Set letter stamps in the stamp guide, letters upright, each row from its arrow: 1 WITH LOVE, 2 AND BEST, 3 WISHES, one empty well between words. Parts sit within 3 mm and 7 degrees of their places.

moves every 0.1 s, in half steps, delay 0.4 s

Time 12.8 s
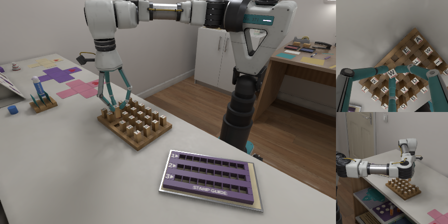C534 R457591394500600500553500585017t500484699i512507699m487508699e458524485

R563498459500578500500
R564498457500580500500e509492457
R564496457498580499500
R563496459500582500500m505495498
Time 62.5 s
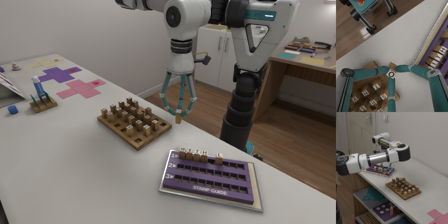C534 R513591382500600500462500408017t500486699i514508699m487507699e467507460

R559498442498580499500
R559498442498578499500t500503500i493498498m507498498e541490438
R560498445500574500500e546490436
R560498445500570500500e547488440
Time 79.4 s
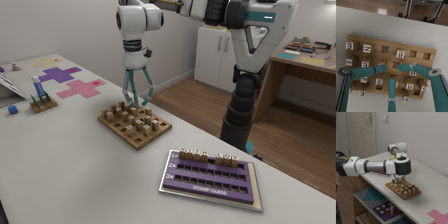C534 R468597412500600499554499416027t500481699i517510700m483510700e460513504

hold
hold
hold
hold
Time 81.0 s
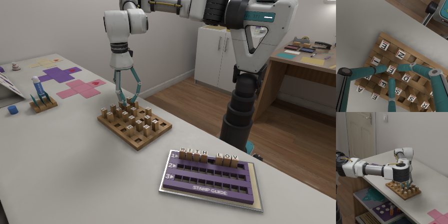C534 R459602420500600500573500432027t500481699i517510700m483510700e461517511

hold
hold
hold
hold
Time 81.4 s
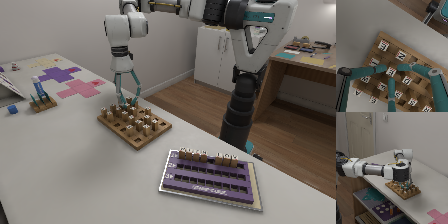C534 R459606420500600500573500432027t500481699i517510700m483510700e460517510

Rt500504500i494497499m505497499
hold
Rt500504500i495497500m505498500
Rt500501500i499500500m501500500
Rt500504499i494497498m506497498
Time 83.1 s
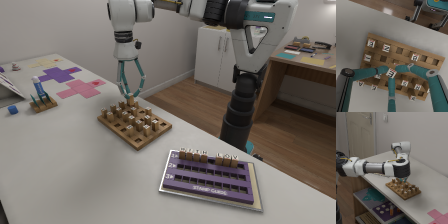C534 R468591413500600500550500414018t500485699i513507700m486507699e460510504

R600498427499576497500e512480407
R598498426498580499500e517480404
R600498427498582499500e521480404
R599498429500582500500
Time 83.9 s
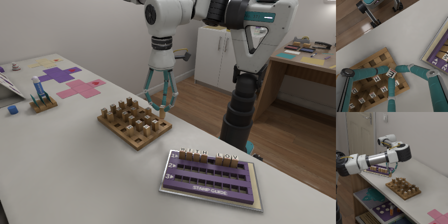C534 R500590388500600500467500406018t500485699i513508700m486507699e465501471

R600498427498580499500m507498498
R599496429498578499500
R600496427498576499500
R599498429499574497500
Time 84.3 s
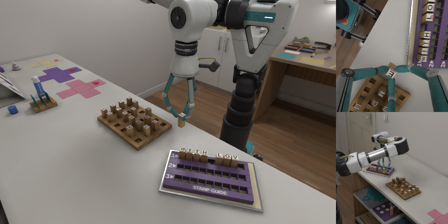C534 R517591376500600500428500431018t500485699i513508700m486507699e472498453

R600498427500570500500e574490416
R597500428500566500500e577494419
R597502428498562499500e583494421
R588508436498556499500
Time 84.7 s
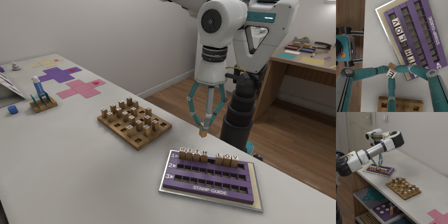C534 R533590364500600500405500469018t500485699i513508700m486508699e483496437

R576512446498548499500
R556512462498536499500
R533508480
R513502492
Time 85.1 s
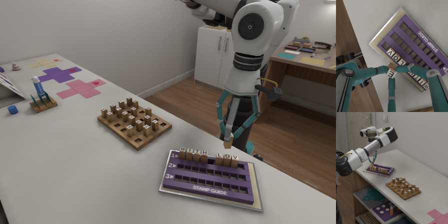C534 R549591352500600500400500506018t500485699i513508700m486508699e497494424

hold
hold
hold
hold
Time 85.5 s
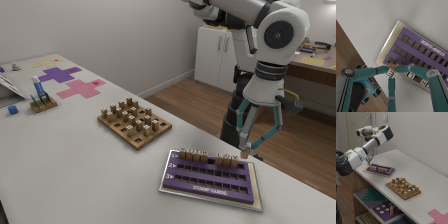C534 R555593347500600500402500521018t500485699i513508700m486508699e503495419

hold
R502500501
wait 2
R504510501499498502500
R504522501497496503500
R504538501
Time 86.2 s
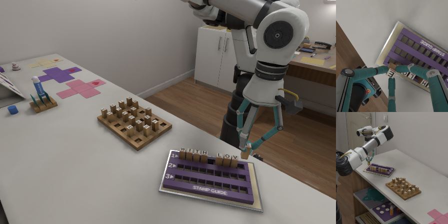C534 R555593347500600499402501521018t500485699i513508700m486508699e503496419

R504544501
R504544501
R504540501
R502536501
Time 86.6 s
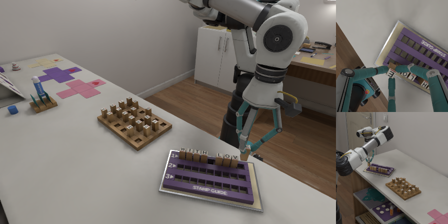C534 R555596347499600498402500520018t500485699i513508700m486508699e503497418

R502532501
R503522499e502512494
Re503504497
hold
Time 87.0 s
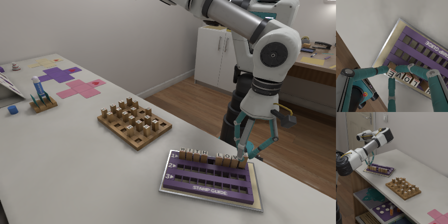C534 R555604347499600498402500519018t500485699i513508700m486508699e503501417

hold
hold
hold
R502498501t500501500i496499499m504499499
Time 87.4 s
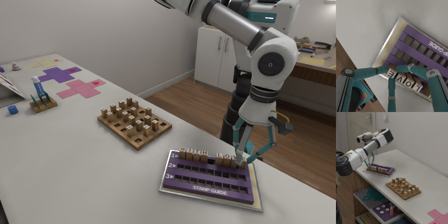C534 R555606346499600498402500519018t500485699i513508700m486508699e503502416

Rt500499500i500500501m500500501
Ri501500500m499501500
Rt500498500i501501500m499501500
Rt500498500i502501499m498501499
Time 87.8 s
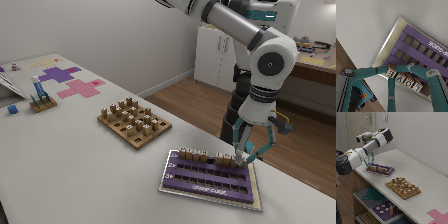C534 R555607347499600498402500519018t500485699i513508700m486508700e503502416

Rt500497500i502502500m498501500
Ri503502500
Ri502501500
R502484501t500499500
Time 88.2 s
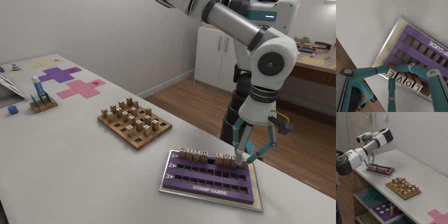C534 R555607347499600498402500519022t500483699i515509700m484509700e503502416

R497458503500496500500
R476444515499486502500m500501500
R441446534499470502500
R409464553501454503500e426486565
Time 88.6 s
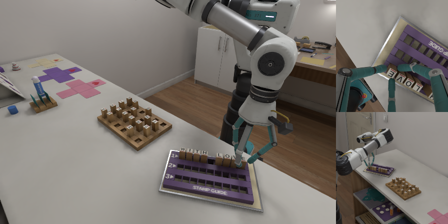C534 R555606347499600498402500519027t500481699i518510700m483509700e503502416

R386480564502442501500e413496579
R378492569502436501500e412502586
R378496569502430501500
R378496569501426503500
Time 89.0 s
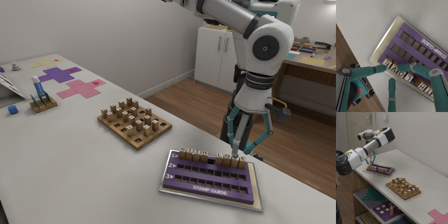C534 R547598351499600497400499506027t500480699i518510700m483510700e496497423

R378498569503422503500
R376500569503418503500e432516601
R378500569504414501500
R378498569504412501500
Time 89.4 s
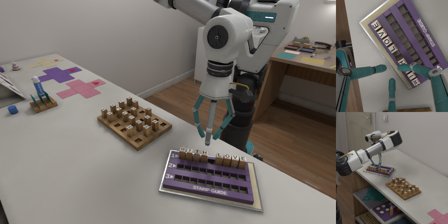C534 R527597362499600497406499467027t500480699i518510700m483510700e481498439

R378496569501412503500
R378498569501412503500e458524602
R378498569501410503500e465522600
R378498569503410503500e472520598
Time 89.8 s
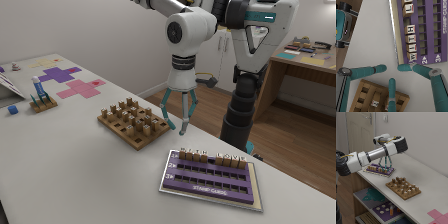C534 R506597374500600498432499427027t500480699i518510700m483510700e470501456

R378498569503412503500e477522589
R378498569502414501500e481524589
R377498571502416501500e486520582
R375496571502420501500
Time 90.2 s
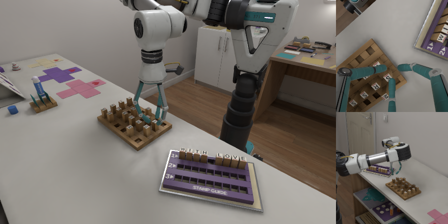C534 R484597385500600498477498403027t500480699i518510700m483510700e463505474

R378496569501422503500
R381498568501426503500
R384502565501432503500
R399510558501440503500e498520542
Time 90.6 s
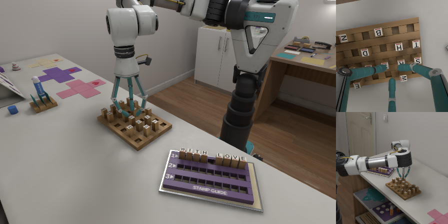C534 R463597397501600499525499403027t500480699i518510700m483510700e460508489

R422524547501450503500e499516527
R451526530501462503500
R476518515
hold
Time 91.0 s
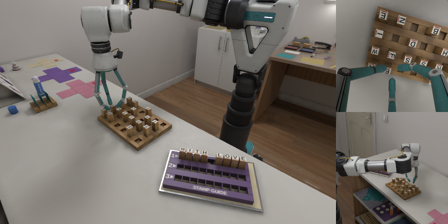C534 R446598407500600499557499418027t500480699i518510700m483510700e460511497

R499500502500498500500
hold
hold
hold
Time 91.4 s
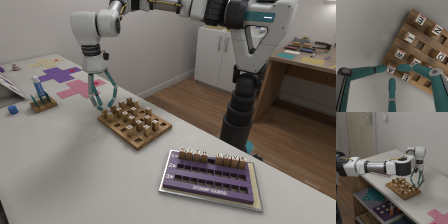C534 R437602412500600500573500432027t500480699i518510700m483510700e460513500

hold
hold
R504496499
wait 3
R503508499
R503518499
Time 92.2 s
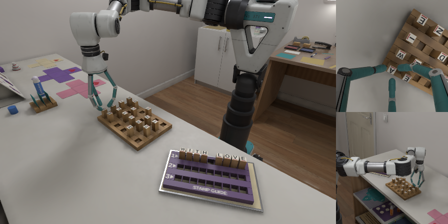C534 R437602412500600500573500432027t500480699i518510700m483510700e460514500

R504526501
R504524501
R504516501
hold
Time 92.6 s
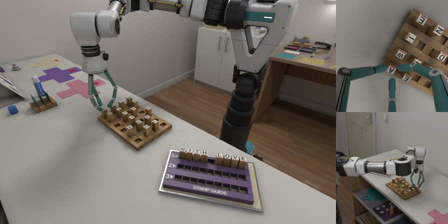C534 R437603411500600500573500432027t500480699i518510700m483510700e460514500

hold
hold
hold
Rt500505500i495497500m505497500
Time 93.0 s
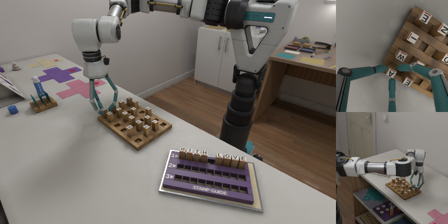C534 R437607412500600500573500432027t500480699i518510700m483510700e459515500

hold
Rt500505500i495497500m505497500
Rt500501500i497499499m502499499
Rt500504498i493496497m507496497
hold
R502482501500504500500
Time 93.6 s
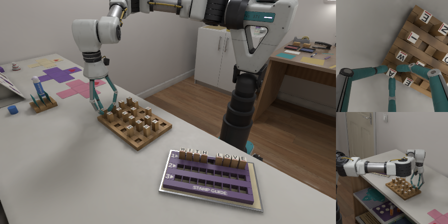C534 R437607412500600500573500432020t500484700i515508700m486508700e459515500

R502454501500506500500i494497498m506497498
R508428496499516502500
R519412488499530502500e504468495
R535422472500546500500e505466480
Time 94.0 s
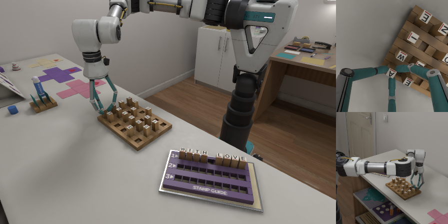C534 R437607412500600500573500432018t500485699i514507700m487507700e459515500

R555444454500556500500e503468461
R572472441503564499500
R579486432502570501500
R582492429500574500500
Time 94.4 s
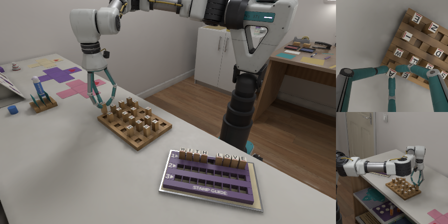C534 R438596410500600499565500424018t500485699i514507700m487508700e460511500

R582494429498578499500e507482437
R582498429498582499500e510480429
R582498429500584500500
R582496429500586500500
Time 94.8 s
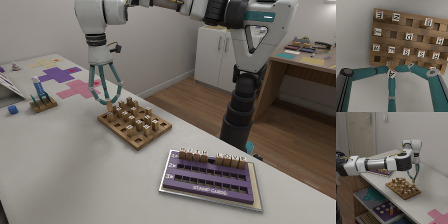C534 R449591401500600500533500405018t500485699i514507700m487508700e461507490

R582496431498588499500
R582498431498590499500e521482429
R582498431498590499500
R582496429498588499500
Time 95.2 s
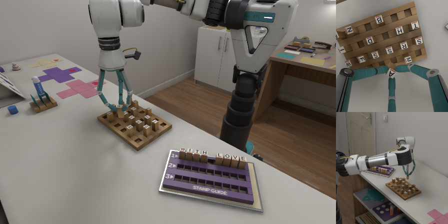C534 R462591389499600500486500401018t500485699i514507700m487508700e463503478

R582496429498588499500
R582498429498586499500e536484423
R582498429500584500500
R582496431500580500500
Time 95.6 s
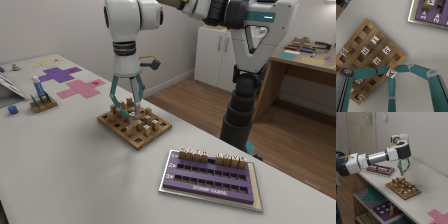C534 R474591378500600500444500417018t500485699i514507700m487508700e466501468

R584496430498576499500
R582500431498572499500
R582504431498568499500e553494421
R578508434500562500500
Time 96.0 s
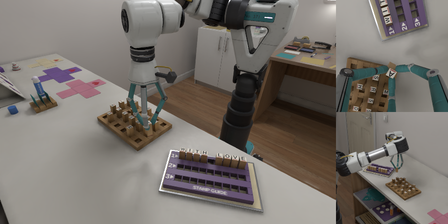C534 R487591367500600500411500454018t500485699i514507700m487508700e472498455

R570510440500552500500
R556510456498538499500
R532506475498522499500
Rt500503500i493498498m507498498
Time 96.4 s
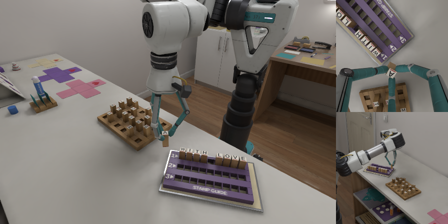C534 R502591353500600500400500499018t500485699i514507700m487508700e482496438

hold
hold
hold
hold
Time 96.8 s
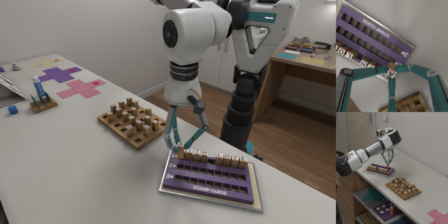C534 R510593346500600500402500520018t500485699i514507700m487508700e487496432

hold
R502510501
R502524501498500499500
R502540501
R502546501
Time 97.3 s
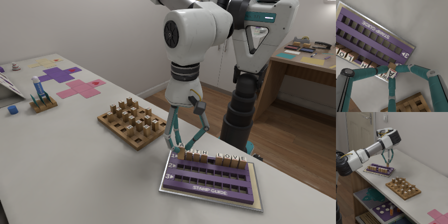C534 R510593346500600500402501521018t500485700i514508700m487508700e487496432

R501544503
R504540501e501516492
R504536501
R504532501
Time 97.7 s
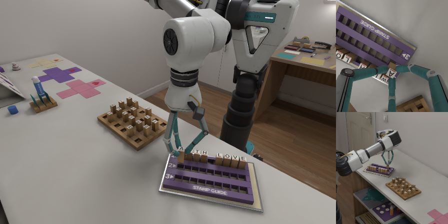C534 R510599346501600499402501521018t500485700i514508700m487508700e486499432

hold
R502510501
hold
hold
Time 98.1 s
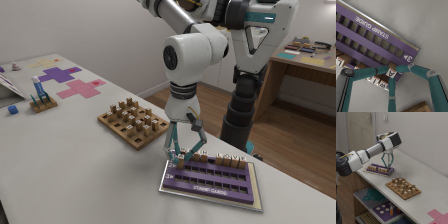C534 R510605346501600499402501521018t500485700i514508700m487508700e486502431

hold
Ri495499498m505498498
Rt500501500i498500500m502499500
Rt500499500i501500500m499500500
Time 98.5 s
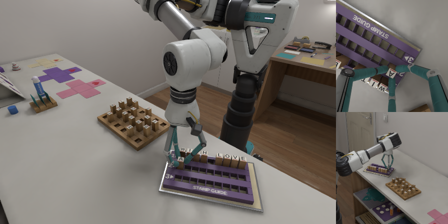C534 R510607346501600499402501521018t500485700i514508700m487508700e486503431

Rt500498500i501500500m499501500
Rt500498500i502501500m498501500
Rt500497500i502501500m498501500
Ri502502500m498501500
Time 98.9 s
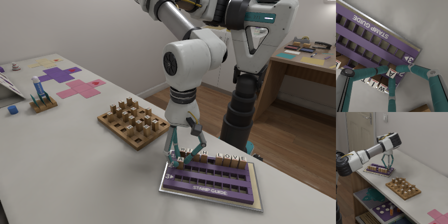C534 R510607346501600499402501521020t500484700i514508700m486508700e486503431

Rt500498500
R504494501
R501472503
R499450508
R483442536
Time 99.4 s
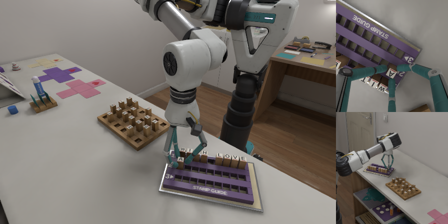C534 R510607346501600499402501521026t500480700i517510700m483510700e486503431

R466450571
R448468600e445468591
R440482615502502501500
R438492620
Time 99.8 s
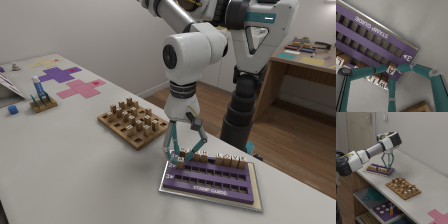C534 R509601348501600499402501521027t500480700i517510700m483510700e485499433

R438498620
R438500620
R438498620e456502620
R441498619e464500621
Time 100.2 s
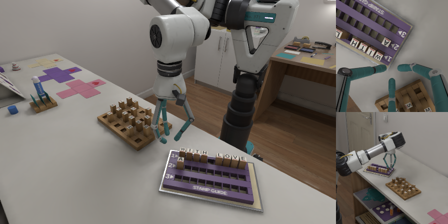C534 R500597365500600499402501521027t500480700i517510700m483510700e475494450

R441498619
R441498619
R438498620504502501500e471544636
R438498620e478554634
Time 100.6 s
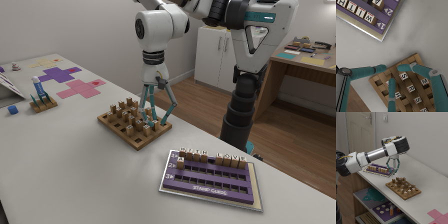C534 R489597385501600499402501521027t500480700i517510700m483510700e467494471

R438498620e487554638
R440500615e496556630
R446506606e502566621
R457518585e505558595
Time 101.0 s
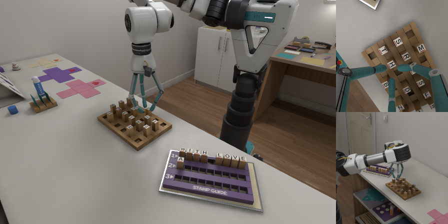C534 R478597406500600499402501522027t500480700i517510700m483510700e462499493

R470528561
R485524535
hold
hold
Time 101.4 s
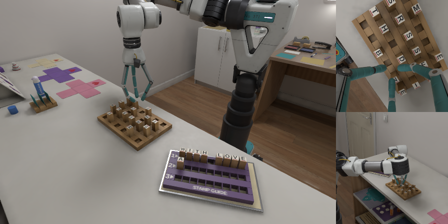C534 R468598423500600499403500522027t500480700i517510700m483510700e462509514

R502498501
hold
hold
R502508501
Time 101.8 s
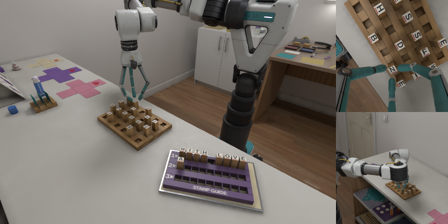C534 R466602428500600500403500522027t500480700i517510700m483510700e463512518

R502518501500502500500
R504526501
R502524501
R504516501
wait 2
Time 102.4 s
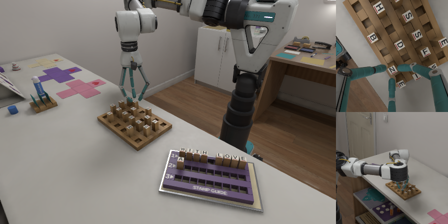C534 R466604428500600500403500523027t500480700i517510700m483510700e463513518

hold
hold
Rt500506500i495497500m505497500
hold
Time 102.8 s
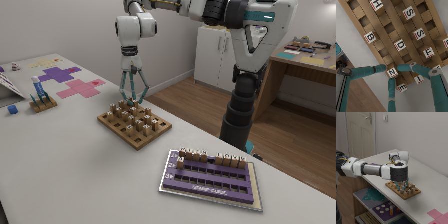C534 R466607428500600500403500523027t500480700i517510700m483510700e462514517

Rt500506500i495497500m505497500
Rt500502499i497498499m503498499
Rt500505498i494496497m507496497
hold
R503482499500498500500
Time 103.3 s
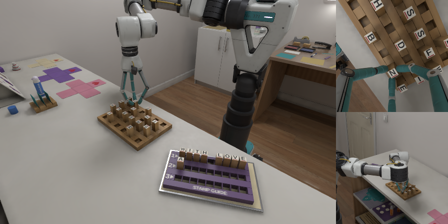C534 R466607428500600500403500523020t500484700i514508700m486508700e462514518

R503452499500496500500m506496498
R508424490499484502500
R519410475499470502500e503464486
R533420448500454500500
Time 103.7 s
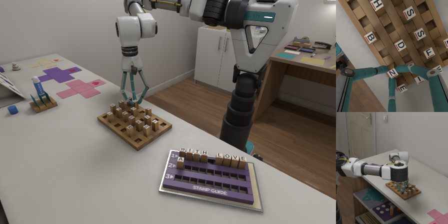C534 R466606428500600500403500523018t500485700i514508699m487508700e462514518

R549446422502442501500
R560472402502434501500
R568488392500428500500e496464386
R568496391500424500500i494498499
